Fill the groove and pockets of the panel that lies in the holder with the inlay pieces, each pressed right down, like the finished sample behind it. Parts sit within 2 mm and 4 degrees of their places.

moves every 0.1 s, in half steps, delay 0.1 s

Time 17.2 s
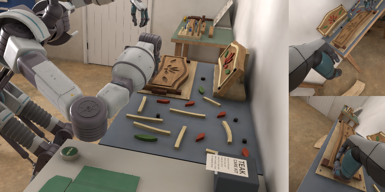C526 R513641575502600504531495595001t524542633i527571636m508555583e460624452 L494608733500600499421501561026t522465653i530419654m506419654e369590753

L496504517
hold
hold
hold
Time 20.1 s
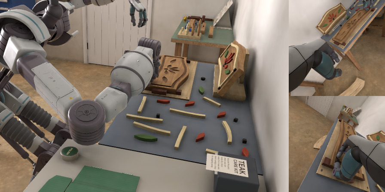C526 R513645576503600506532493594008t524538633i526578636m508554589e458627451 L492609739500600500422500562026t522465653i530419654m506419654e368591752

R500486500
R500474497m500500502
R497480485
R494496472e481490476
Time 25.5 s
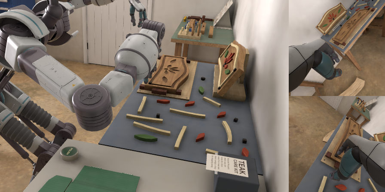C526 R509632565497599488523513597049t522511653i521605655m508554593e463613451 L492609739500600500422500562026t522465653i530419654m506419654e368591752

R499500502500508500500
R500502503500518500500
R499504504500532500500
R499504504498546499500
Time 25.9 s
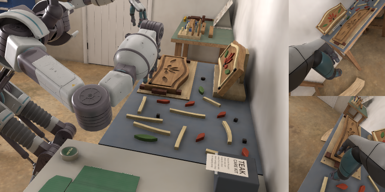C526 R509633565495599488532513594049t522511653i521605655m508554593e463613451 L492609739500600500422500562026t522465653i530419654m506419654e368591752

R499504504500550497500
R501502506501548498500e497490495
R499502504501538498500
R500502503498524499500
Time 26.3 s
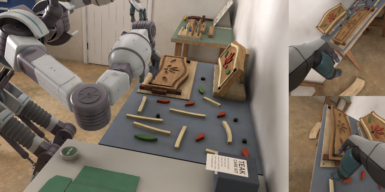C526 R509633566492599490563513577049t522511653i521605655m508554593e462612449 L492609739500600500422500562026t522465653i530419654m506419654e368591752

R499502502498510499500
R500500500
R500500500500500500500
hold
R500500500
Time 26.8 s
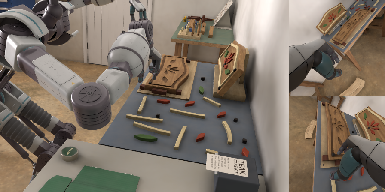C526 R509633567491599490568513572049t522511653i521605655m508554593e463611450 L492609739500600500422500562026t522465653i530419654m506419654e368591752

hold
R500502500
R501512498
R501522498
R500522500503500500500
R500518500
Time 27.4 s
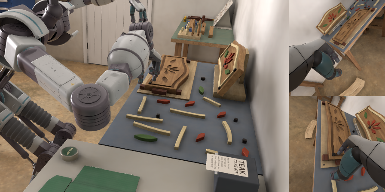C526 R509636567491599490568513572049t522511653i521605655m508554593e462613449 L492609739500600500422500562026t522465653i530419654m506419654e368591752

R497510500
R493504502
R492500504
R493500502
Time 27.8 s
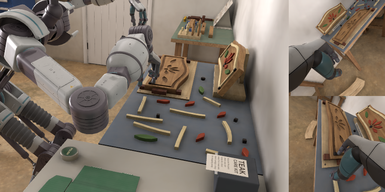C526 R508638567491599492568512572049t522511653i521605655m508554593e461615449 L492609739500600500422500562026t522465653i530419654m506419654e368591752

hold
R497498500
R500492500
R502484501
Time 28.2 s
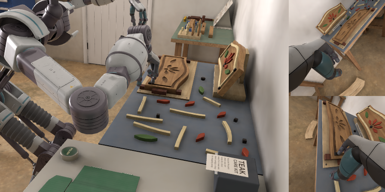C526 R507638567491599492568512572049t522511653i521606654m508554593e461615449 L492609739500600500422500562026t522465653i530419654m506419654e368591752

R490484502
R478488505
R482496503
R492504501
